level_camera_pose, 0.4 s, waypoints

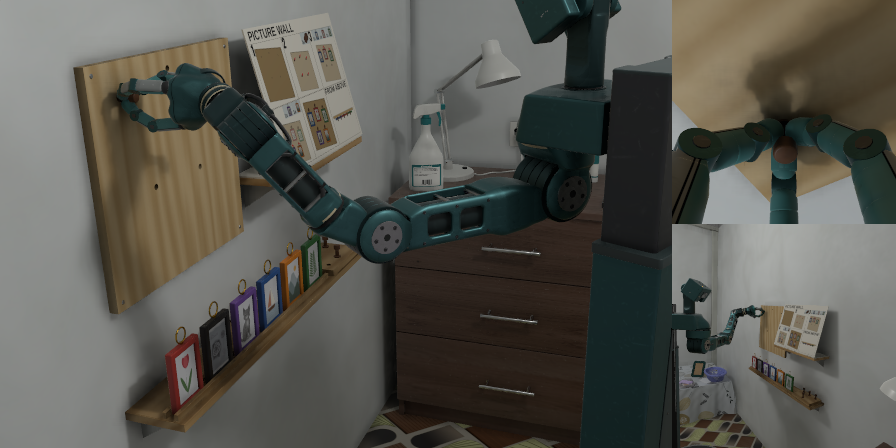R -328 188 1206, -94 1 35, -30 50 -81, 3, tips 0 -10 151, 9 5 152, -9 5 150. Base. Camera 1473, -1 32 95, 100 4 0
R418547552406501535470550419003t500500500i500500500m500500500 B500500500

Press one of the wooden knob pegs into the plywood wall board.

R419547551406501535470550419007t500498501i501501500m499501500
